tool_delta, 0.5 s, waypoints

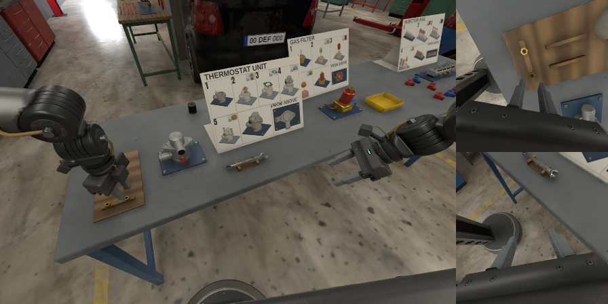R 329 455 326, -57 82 9, 15 0 99, 64. L -314 486 280, 0 100 0, 12 0 99, 26. Base. Head -7 48. Camera 1430, 0 74 67, 100 0 0

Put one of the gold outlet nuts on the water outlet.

R500500500 L502498534 B500500500 E500499
